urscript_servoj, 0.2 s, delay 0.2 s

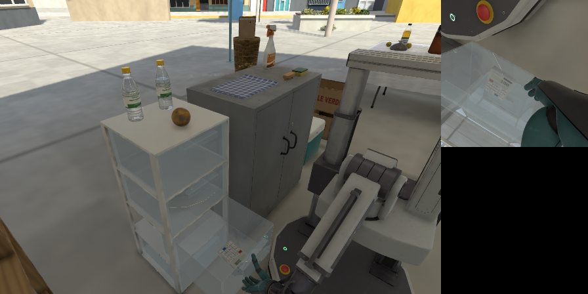R joints 8 52 12 -61 -76 -53, 367 -252 179, -25 -96 11, -2 -11 -99, 93, tips 14 -36 107, 21 130 99, 4 129 105, -12 129 103, -34 122 80. Torso joints 302. Camera 870 52 1093, -63 -57 -53, -66 75 -1
servoj([0.1345, 0.9067, 0.012, -1.0726, -1.3308, -0.9309])
rq_move(0)
set_thumb([0.014, -0.036, 0.107])
set_index([0.021, 0.130, 0.099])
set_middle([0.004, 0.129, 0.105])
set_ring([-0.012, 0.129, 0.103])
set_little([-0.034, 0.122, 0.080])
set_torso([0.302])

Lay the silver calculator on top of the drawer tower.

servoj([0.0705, 0.9396, 0.021, -1.0131, -1.4699, -0.7828])
set_thumb([0.015, -0.027, 0.114])
set_index([0.021, 0.119, 0.109])
set_middle([0.004, 0.118, 0.115])
set_ring([-0.012, 0.118, 0.112])
set_little([-0.029, 0.114, 0.088])
